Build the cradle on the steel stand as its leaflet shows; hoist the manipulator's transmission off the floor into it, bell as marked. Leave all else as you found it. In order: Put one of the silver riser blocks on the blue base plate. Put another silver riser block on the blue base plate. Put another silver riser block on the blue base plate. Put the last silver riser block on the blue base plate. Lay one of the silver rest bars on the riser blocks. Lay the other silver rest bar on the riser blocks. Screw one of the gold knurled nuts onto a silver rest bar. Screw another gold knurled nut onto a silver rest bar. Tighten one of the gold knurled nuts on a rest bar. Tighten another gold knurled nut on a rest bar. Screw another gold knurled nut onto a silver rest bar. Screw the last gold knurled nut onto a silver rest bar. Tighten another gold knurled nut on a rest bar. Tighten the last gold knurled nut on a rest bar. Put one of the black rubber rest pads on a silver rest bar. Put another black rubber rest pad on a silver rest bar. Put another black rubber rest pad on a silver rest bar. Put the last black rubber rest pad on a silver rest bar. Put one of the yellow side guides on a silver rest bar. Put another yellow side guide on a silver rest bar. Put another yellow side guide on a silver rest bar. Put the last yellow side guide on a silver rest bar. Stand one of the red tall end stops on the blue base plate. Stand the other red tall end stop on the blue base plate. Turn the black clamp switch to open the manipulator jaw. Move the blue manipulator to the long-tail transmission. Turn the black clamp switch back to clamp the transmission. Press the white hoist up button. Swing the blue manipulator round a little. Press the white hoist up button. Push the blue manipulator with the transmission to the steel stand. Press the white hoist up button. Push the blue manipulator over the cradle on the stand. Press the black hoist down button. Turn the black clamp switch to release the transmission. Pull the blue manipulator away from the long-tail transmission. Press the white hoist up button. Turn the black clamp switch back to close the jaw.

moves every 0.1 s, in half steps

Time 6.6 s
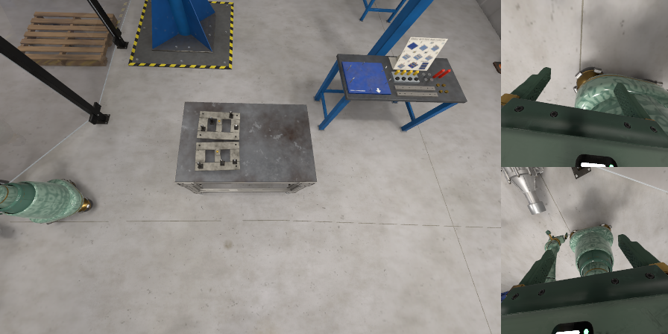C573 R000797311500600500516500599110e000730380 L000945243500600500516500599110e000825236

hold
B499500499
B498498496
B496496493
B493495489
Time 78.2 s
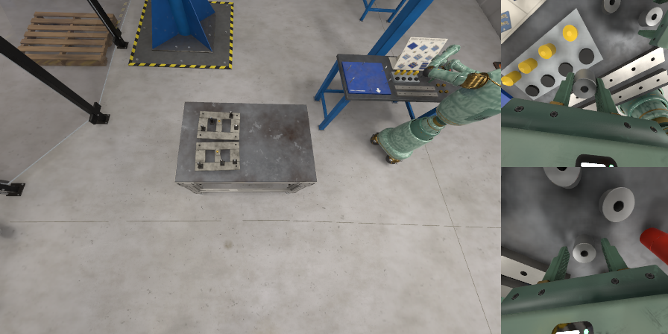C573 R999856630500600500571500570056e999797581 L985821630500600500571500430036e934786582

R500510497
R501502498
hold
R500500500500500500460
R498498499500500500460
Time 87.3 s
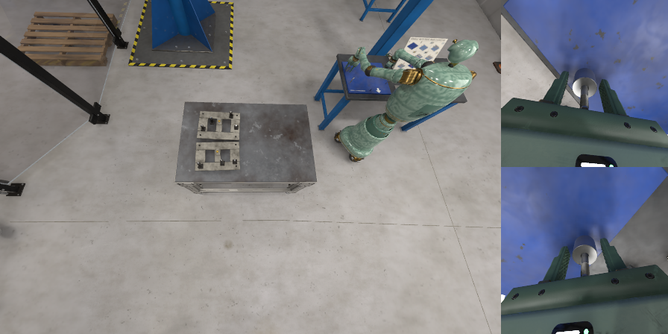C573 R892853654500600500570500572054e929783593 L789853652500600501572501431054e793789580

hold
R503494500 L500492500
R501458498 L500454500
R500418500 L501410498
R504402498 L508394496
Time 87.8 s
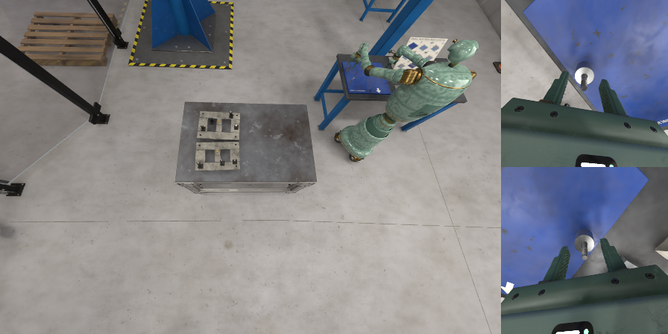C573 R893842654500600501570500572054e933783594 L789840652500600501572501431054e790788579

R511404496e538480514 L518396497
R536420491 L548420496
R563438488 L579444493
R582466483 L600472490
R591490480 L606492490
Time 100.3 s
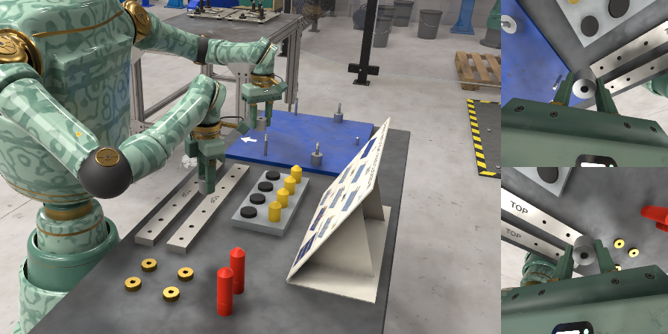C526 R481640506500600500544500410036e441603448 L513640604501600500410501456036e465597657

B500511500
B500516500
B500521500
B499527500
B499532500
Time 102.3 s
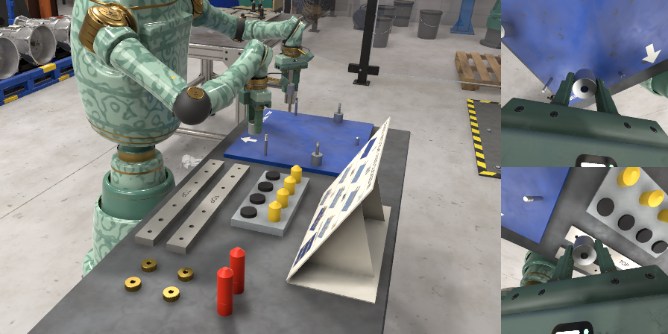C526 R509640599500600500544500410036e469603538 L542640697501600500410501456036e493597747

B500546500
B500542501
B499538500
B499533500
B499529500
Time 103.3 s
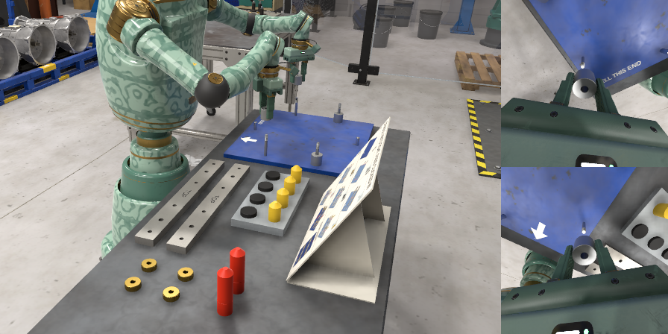C526 R518640627500600500544500410036e479602569 L551641725501600500410500456036e502597778

hold
R502524501 L501524503
R503550503 L502550505
R503554503 L502554505
R500540500 L501540503
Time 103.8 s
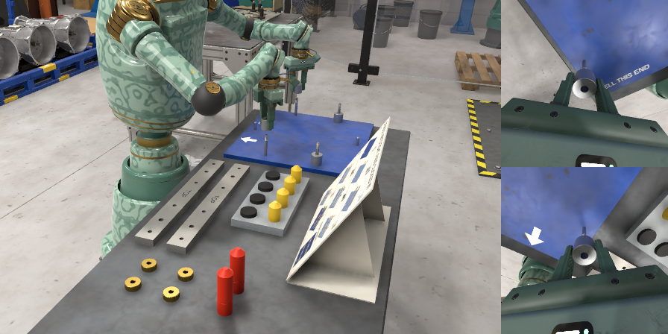C526 R519650627500600500544500410036e476609571 L551651725500600500410500456036e500602777

R498520499 L498520499
L498504499
hold
hold
R499500502e498508506 L499498502
R499504502 L499502502
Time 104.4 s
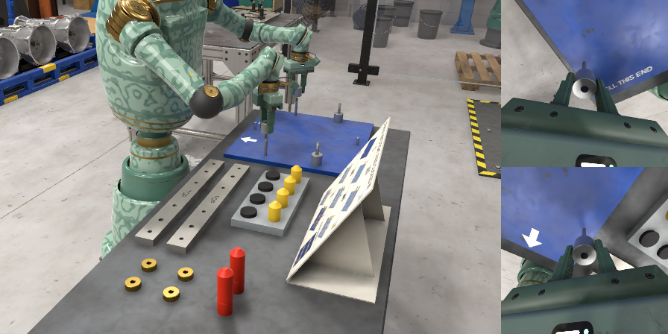C526 R519652627500600500544500410036e474612572 L551653725501600500410500456036e500603776

R500508500 L499508502
R500512500 L499510502
R497512501 L498512499
R497512501 L498512499
hold
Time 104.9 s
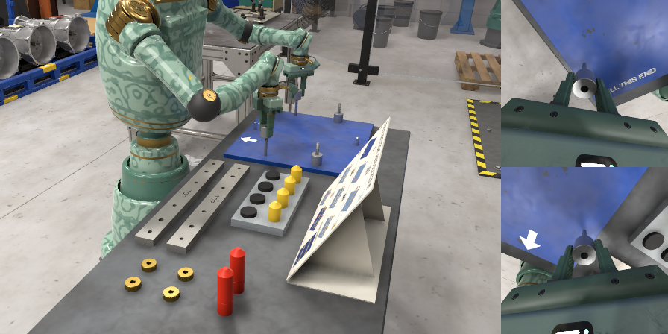C526 R519656627500600500544500410036e473614573 L551656726500600500410500456036e499605776

hold
hold
hold
R498526499 L498526499e493520491
R498552499 L498552499e487536484
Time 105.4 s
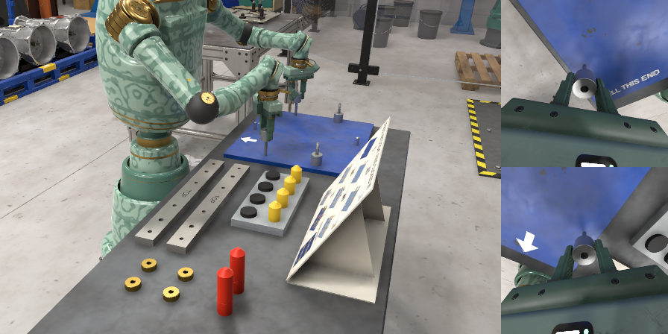C526 R519661627500600500544500410036e472616574 L551661725500600500410500456036e498607775

R500560500 L500562500
R500558500 L497558501
R498546499 L497544501
R498532499499500497518 L498532499502500501518
R500516500 L498516499
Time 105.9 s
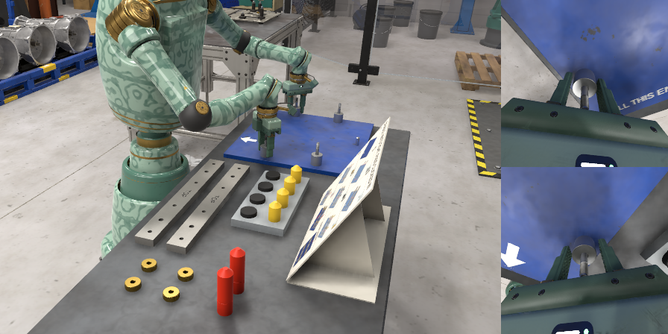C526 R519674627501600499544499410054e467623577 L551674725500600500410500456053e495615771

R500504500500500500500
hold
R498490499 L499492502
R498452499 L500454500
R500414500 L499414497
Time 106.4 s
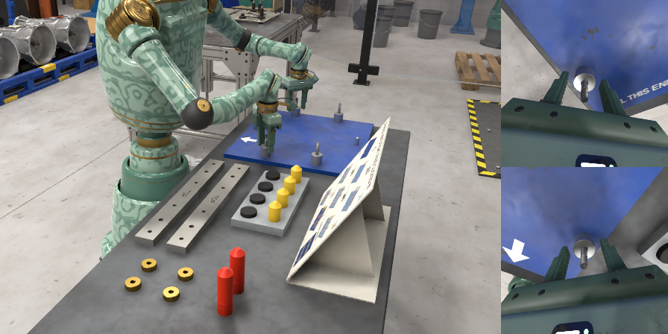C526 R519667627501600500544499410054e468621576 L551667725500600501410500456054e496613772

R498400495 L497400497
R494400487499498502518e531442469 L495400490500502500518
R488424474499488502500 L487422472500510500500
R483450461500478500500 L480446456500520500500
R477472453499472502500 L473470441499530502500e524506475
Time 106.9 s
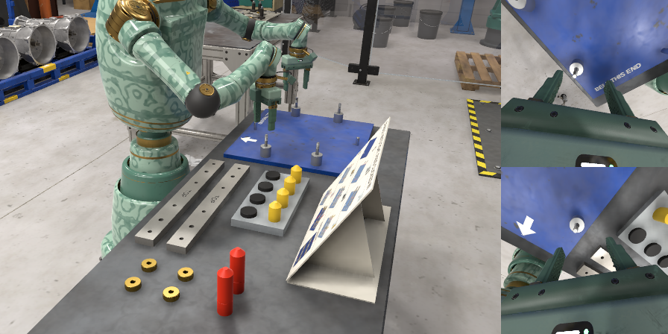C526 R516646621501600500554499416072e473609567 L548646718501600501406501466072e503602775

R476486446499466502500 L469488430499534502500e524520464
R474496443500464500500 L468498426500534500500e524524458
R472502438500464500500 L468500422500536500500e527524452
R473504436499464502500 L466502421499536502500e527522450
R472504438499466502500 L467504423499534502500e526522448
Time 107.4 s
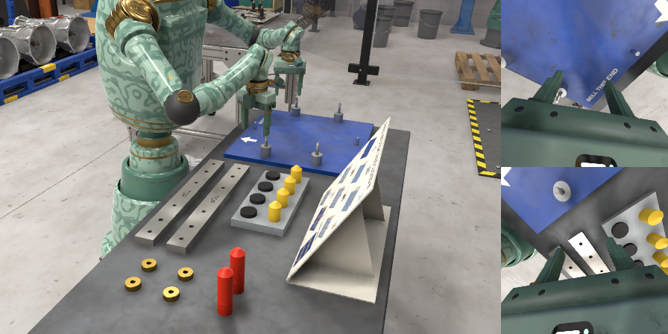C526 R509646604501600500579499439072e461610555 L539646697500600500400500499072e510608762

R472504438499466502500 L467504423500534500500e524520443
R472504438500464500500 L465502423498534499500e523518440
R472502438498464499500 L464502420498536499500e520518435
R472504443498468499500 L467502428500534500500e521510439
R483502466499480502500 L481500459500520500500e515502465
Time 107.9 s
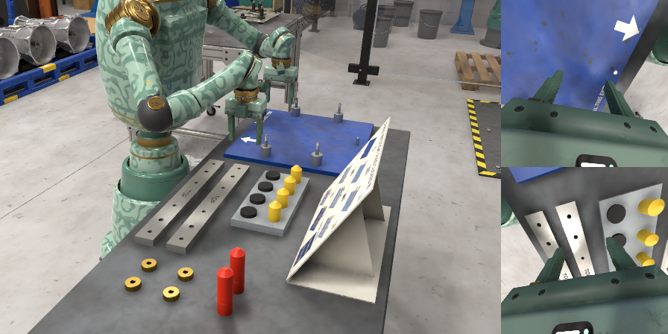C526 R502647588501600500594499467072e446612547 L530647676501600500405500531072e516612745

R495500490 L493500489e505500491
L500500500
hold
hold
hold
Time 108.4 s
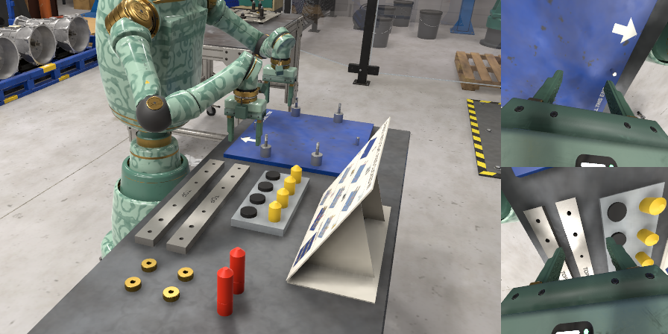C526 R502647587500600500595500468072e445611546 L530647676501600500405501532072e517612744

hold
R499500502
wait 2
R500500500
hold
B500499500
B499493500
B499485500
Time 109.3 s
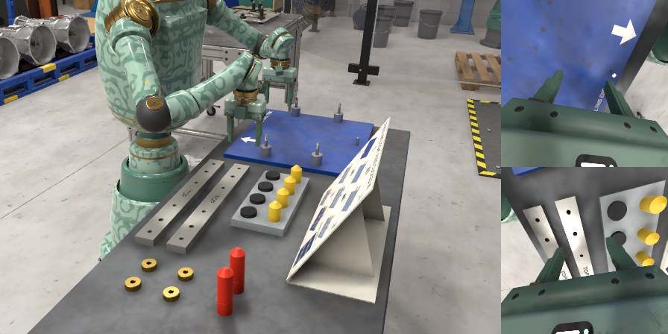C526 R501647586500600500595500468072e445612545 L530647674500600500405501532072e516612743

R497500497501500498500 L497498497500500500500 B498477499
L499498497 B497470499
B497463499
B497457499
B496453499
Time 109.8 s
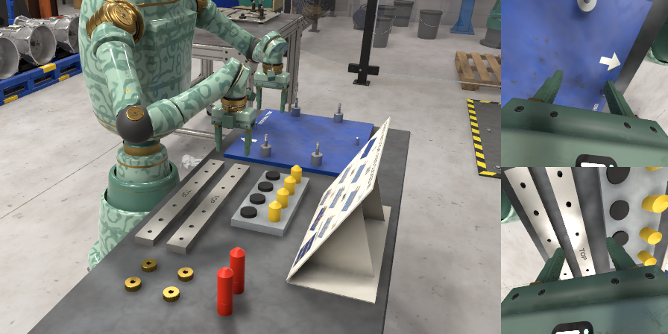C526 R493647567501600500595499468072e437612528 L522647655500600500405500532072e510612726

B495449499
B495446499
B495444498
B495443498
B496444499
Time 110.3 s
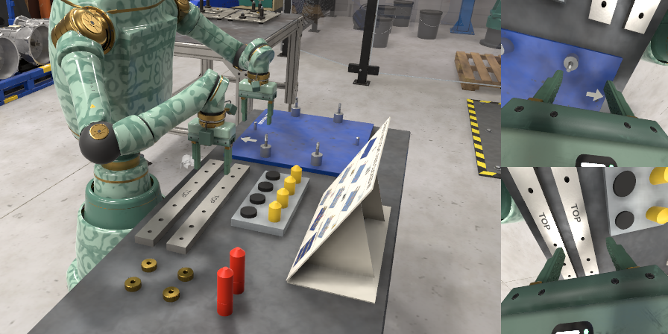C526 R480647538501600500594499467072e424612501 L509647626500600500405500532072e498612698

B496445499
B495449499
B496453499
B497459499
B497465499
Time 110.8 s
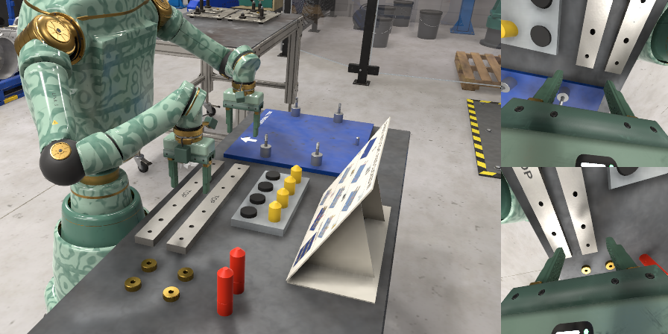C526 R469647514501600500594499467072e413612476 L499647602500600500406500533072e487612672

B497472499
B498478499
B499487500
hold
hold
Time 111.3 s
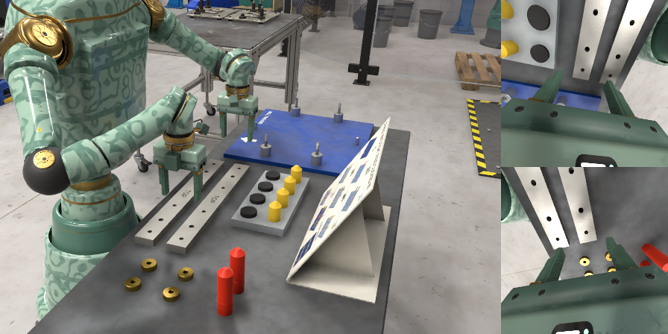C526 R466647507501600500594499467072e409612466 L496647595500600500406500533072e483612663

hold
hold
hold
hold
hold
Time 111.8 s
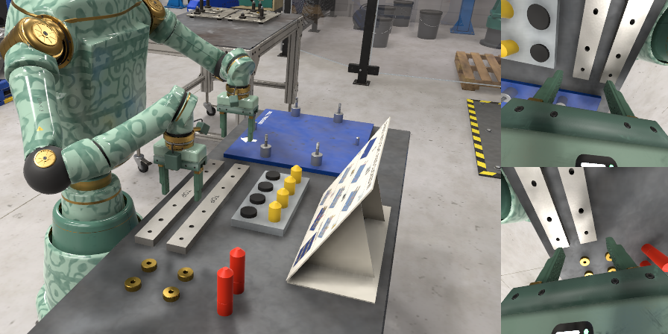C526 R466647507501600500594499467072e409612466 L496647595500600500406500533072e484612663

R501540503 L499540502
R502580505 L500582504
R504594506500498500500e471568549 L502598507500498500500e435570497
R504590506e472560551 L502592507e436562495
R500580504 L500582506e446546495
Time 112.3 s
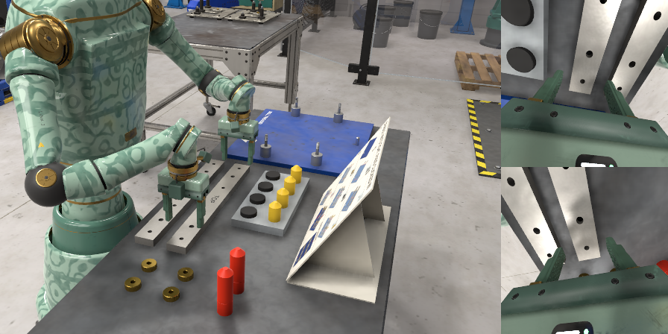C526 R467668508500600500595500468072e403625476 L496668596500600500405500532072e471626662

R499568502 L499570504e459532495
R500548500 L497548501e474520496
R500528500 L499528502
R500512500 L500512500
hold
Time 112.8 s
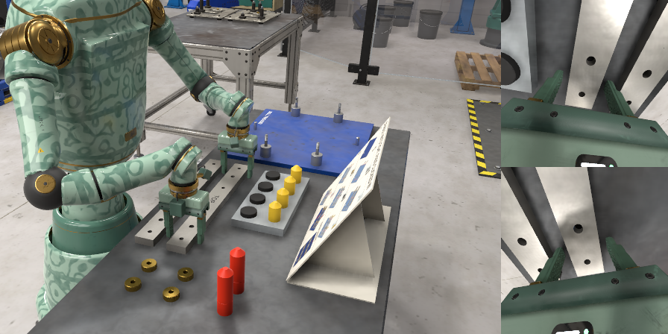C526 R467678508500600500595500468072e400630481 L496678596500600500405500532072e465631661

hold
R498498499500500500460 L499500502500500500460
R498498499500500500460 L499500502500500500460
R500498500500500500460 L500500500500500500460
R500500500498500499490 L500500500500500500490
R500492500498500499490 L500492500500500500490
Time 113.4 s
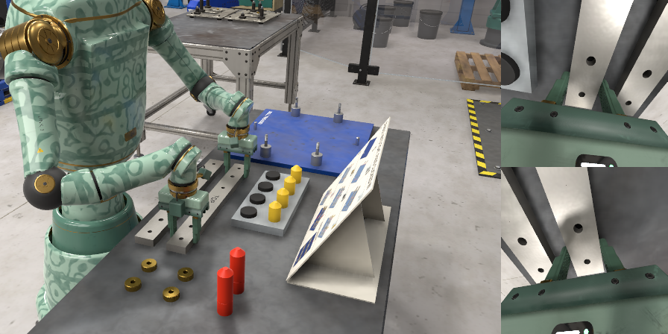C526 R467678508501600500595499468050e400630481 L496678596500600500405500532050e465631661

R500458500500500500490 L500458500500500500490
R502418501 L500418500
R501400503 L500400500
R505400504 L505400504
R518406513 L519406512e552442515
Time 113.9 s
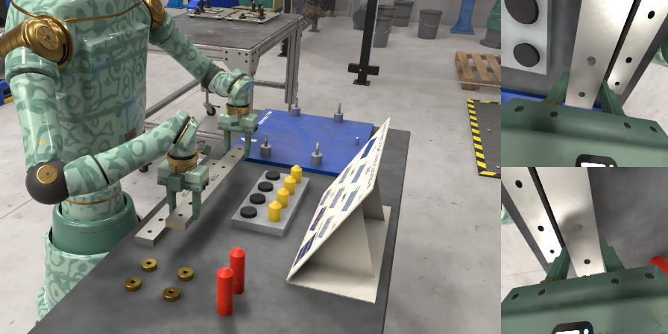C526 R467659508501600500595499468050e406620473 L497659597501600500405501532050e476621664

R533416525 L534416523
R551434541 L552436539
R566456551 L567458549
R573476555e579478540 L574476554e503486520
R574484558e572488553 L576484554
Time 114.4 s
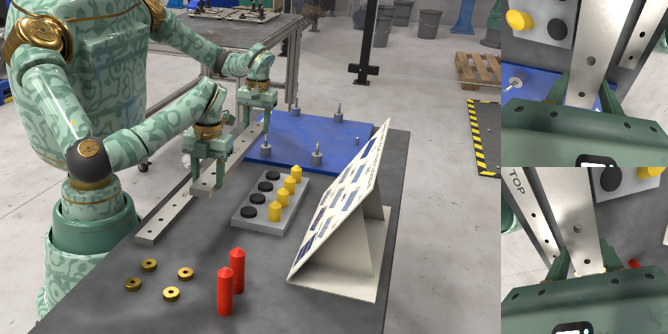C526 R482645519499600499594500467050e428610477 L512645608500600500405500533050e482611670

R574488558501500496500 L575490556
R576492561 L577492557501500498500e506482513
R576494561 L577494557e510482508
R569492554501500498500 L572494553e510488497
R540490534 L541494533e506494496
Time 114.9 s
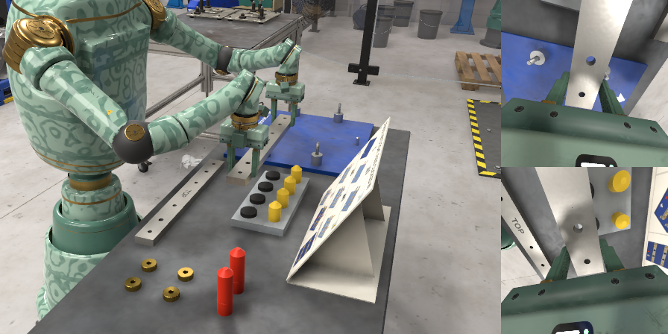C526 R503645535499600499594501467050e444608497 L533645623499600499406500533050e483609672

R512492513501500496500 L513492511e503496499
Le500498500
hold
hold
B501504500
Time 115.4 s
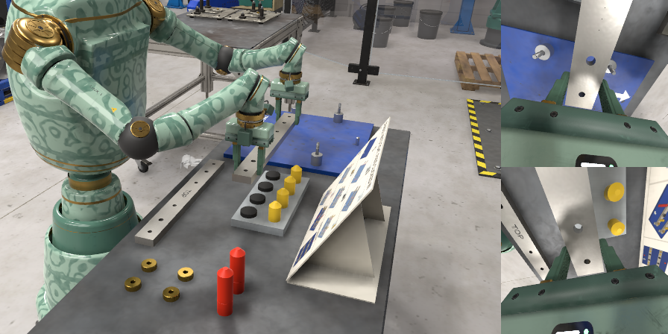C526 R505645536500600499594500466050e445608499 L535644624500600499406501533050e483609672

B501512500
B502520500
B503528501
B504536501
B505543501
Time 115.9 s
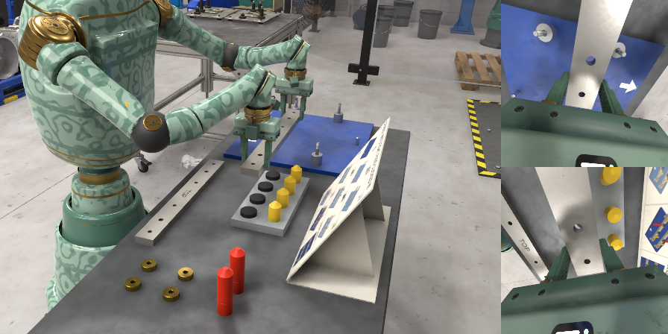C526 R510644548500600500594500467050e451608511 L540644636500600499406501533050e488609684

B505548501
B505554501
B506557502
B506559502
B506561501
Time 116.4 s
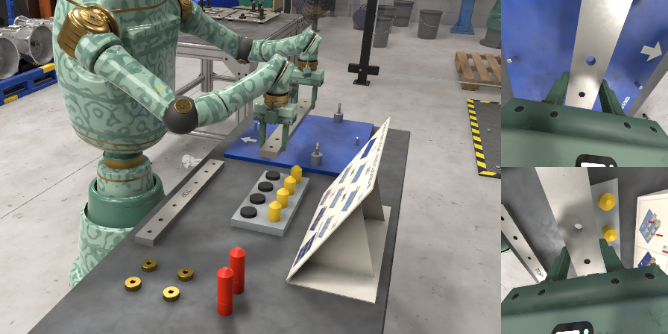C526 R523645576500600499594500467050e464608539 L553644665500600499405501533050e500609712

B507560501
B507559501
B506557501
B505553502
B505549502
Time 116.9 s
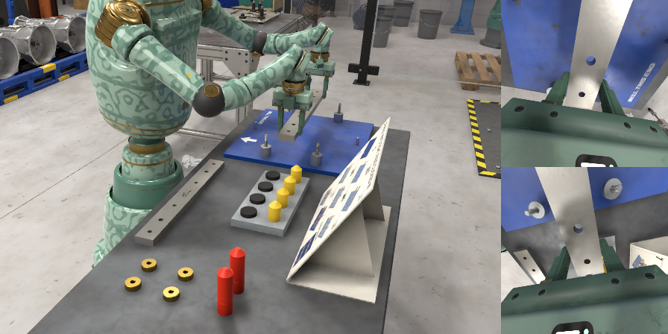C526 R537645606500600499595500468050e478608568 L566644695500600499405501532050e513609741

B505543501
B504537501
B503529501
B502520500
B501512500
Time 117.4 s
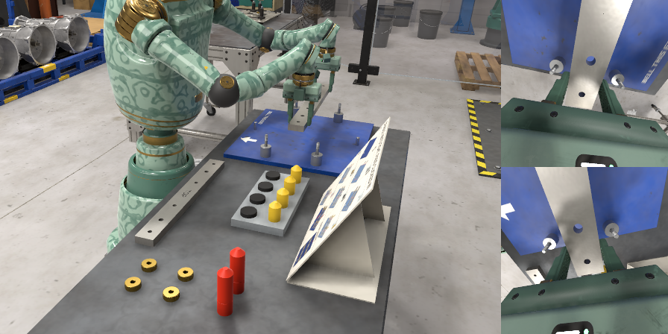C526 R545644624500600499595500468050e486608585 L574645712500600499405501532050e521609758

hold
hold
hold
hold
hold
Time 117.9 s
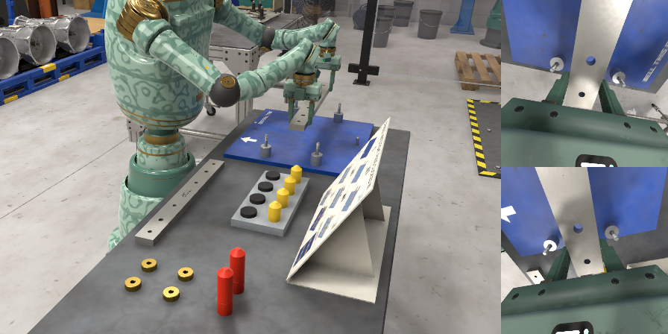C526 R545644625500600499595500468050e487608586 L574644713500600499405501532050e521609760

R525500490500500500500 L525502490500500500500
R550508480 L552510481
R560514478 L562514476
R555514478 L557514479
R538520484 L540520485499500497500
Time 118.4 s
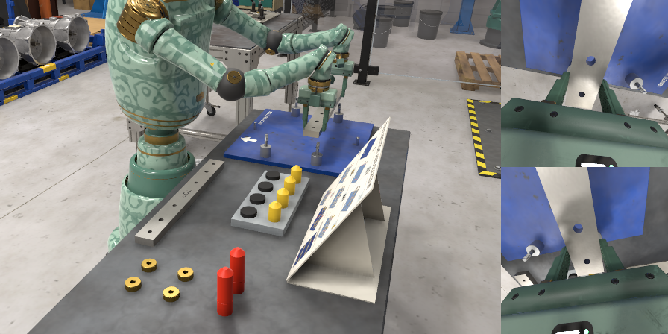C526 R558648620499600500595501468050e491605594 L587649709499600499405499532050e526609746

R522526491 L522526491
R510518495 L510516495
R501500498498500499500
hold
hold
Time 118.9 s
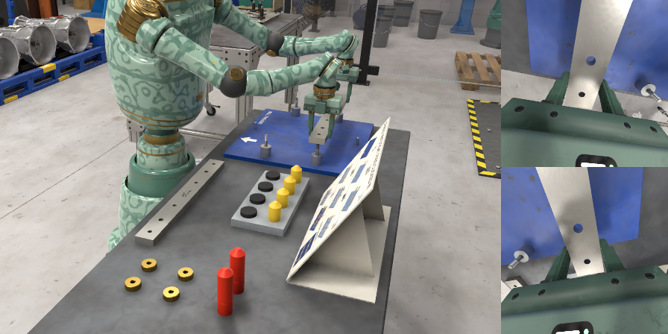C526 R561653619500600500595500468050e492604596 L590653707500600498405501532050e527609742

R498498499 L497496501
R498502499 L498498499
R496506500 L498502499
R496508500 L498506499
R498510499 L497508501
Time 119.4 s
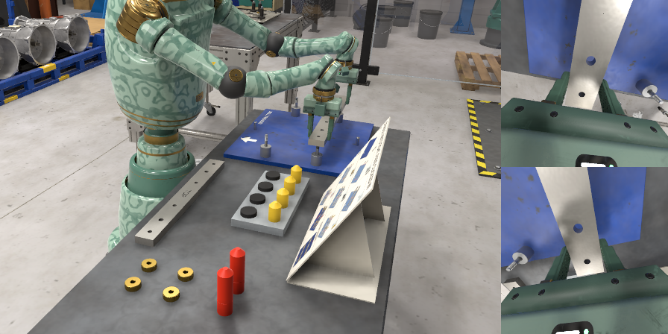C526 R561655619500600500595500468050e492605596 L590655707500600499405500532050e527610742

R498508499 L497506501
L498502499
hold
R497496501
R497496501
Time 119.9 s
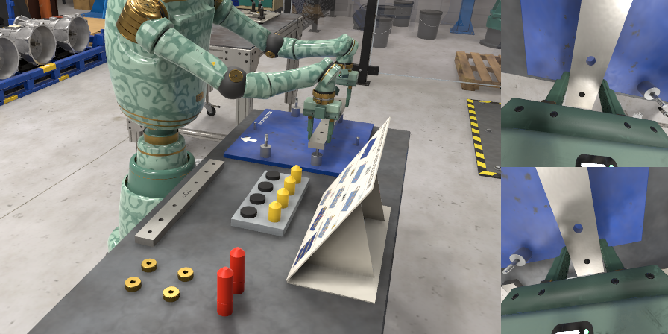C526 R561657619500600500595500468050e491605597 L590657707500600499405501532050e526611742

hold
hold
R498518499 L497516501
R498538499 L497538501
R498536499 L498536499
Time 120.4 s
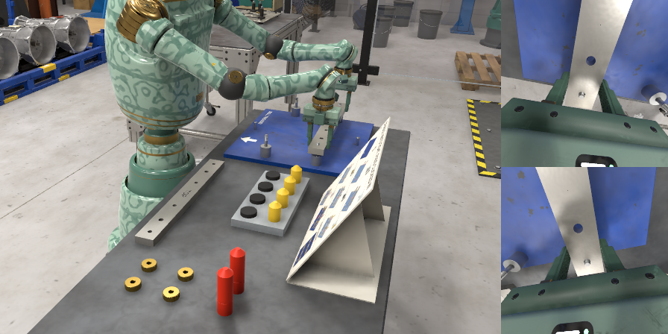C526 R561663619500600500595500468050e491606598 L590663707500600499405500532050e525612741

R496524499498500499522 L496522500501500498522
R496510500 L496508500
L496502500500500500500
L500502500
R500494500 L500494500
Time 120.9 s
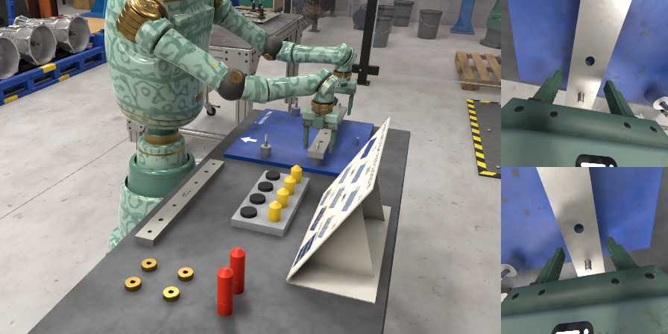C526 R561665619500600499595500468072e491607599 L590665707500600499405501532072e525613741

R498454499 L498454499
R494416498 L494414500
R478408492 L477408493
R455420483 L456420486
R431456474 L430454476
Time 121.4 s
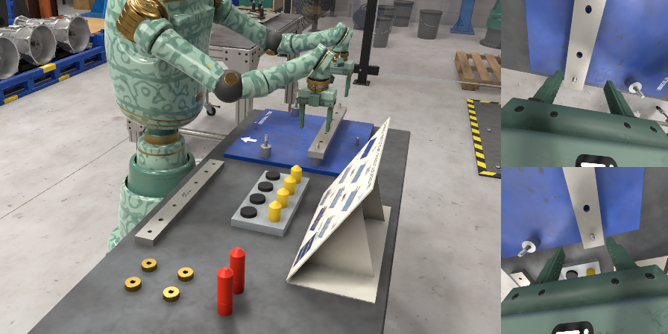C526 R554645616501600499595498468072e489606591 L583645705502600499405502532072e526609746

R409486468 L408484467e480512537
R399500466 L399500466e478514535
R398504466 L398504466501500503500e482508532
R400506464 L399506466e486502525
R400506464 L399506466e491502518
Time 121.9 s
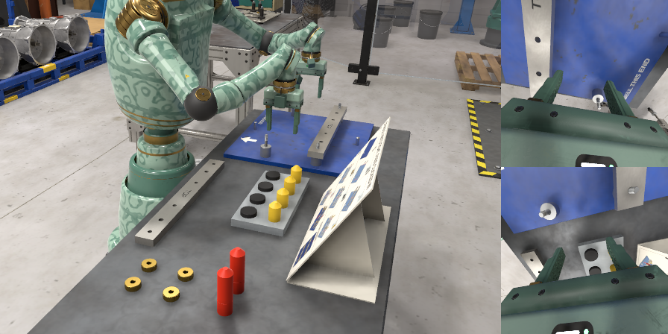C526 R527645607502600499595498468072e472612569 L556646695502600500405502532072e521612755

R399504466 L399504466501498503500e496502511
R399504466 L399504466e499500504
R400504464 L400504464e500500496
R406504467 L404504466e502502488
R441502480 L439500479e504502491
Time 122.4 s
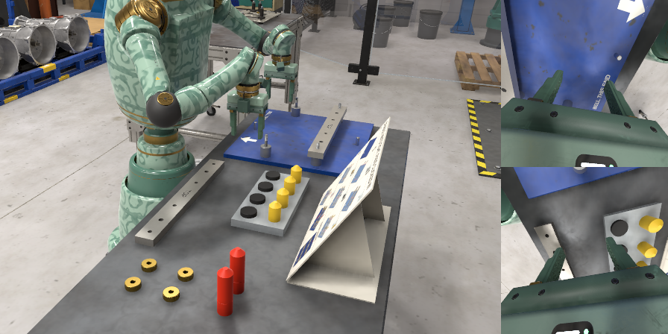C526 R502647598501600499595498468072e450611553 L530647686502600500405502531072e520612755

R481502495 L481500495
L497502501
hold
hold
hold
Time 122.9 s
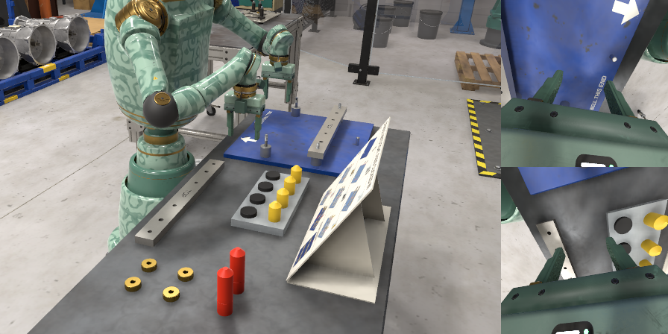C526 R501647598500600499595499468072e448611552 L529647686501600500405501531072e521612755

B500499500
B499495500
B497488500
B495481500
B493476500
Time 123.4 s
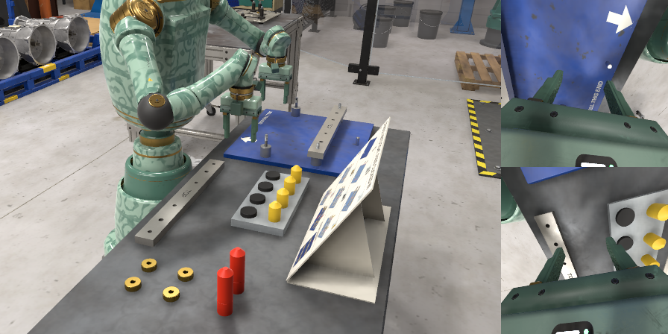C526 R498647592500600499595499468072e446611548 L526647680501600500405501531072e518612750

B492471500
B491466500
B490460499
B489456499
B488454500
